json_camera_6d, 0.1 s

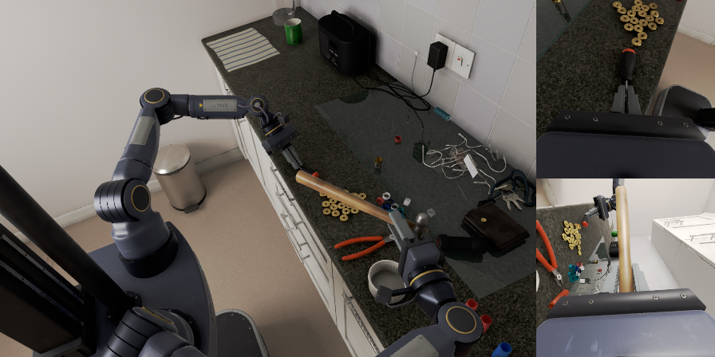R 258 88 743, -19 -69 70, -17 -68 -72, 24. L 93 -46 1176, 57 82 10, -74 56 -36, 3. Camera 844, -17 -68 -72
{"right": {"position": [0.258, 0.088, 0.743], "rotation": [-0.968, 0.249, -0.012, -0.165, -0.676, -0.718], "gripper": 0.024}, "left": {"position": [0.093, -0.046, 1.176], "rotation": [0.352, -0.134, -0.926, -0.744, 0.560, -0.364], "gripper": 0.003}}

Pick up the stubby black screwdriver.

{"right": {"position": [0.258, 0.087, 0.743], "rotation": [-0.968, 0.250, -0.011, -0.166, -0.674, -0.720], "gripper": 0.000}, "left": {"position": [0.093, -0.046, 1.176], "rotation": [0.350, -0.136, -0.927, -0.744, 0.561, -0.363], "gripper": 0.028}}
